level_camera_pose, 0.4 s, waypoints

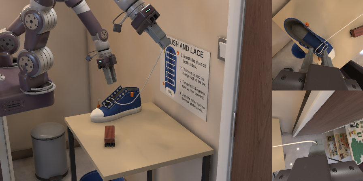R 88 283 1192, 64 72 -25, 32 -56 -77, 2. L -123 602 1767, 23 96 -16, -47 -4 -88, 26. Base. Camera 782, 0 35 94, 100 1 0
R522571548564572475532444423002 L469651692523596484453496412026 B500500500

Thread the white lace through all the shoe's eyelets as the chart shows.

R522571548564572475533445423000 L469651692523596484454496411026
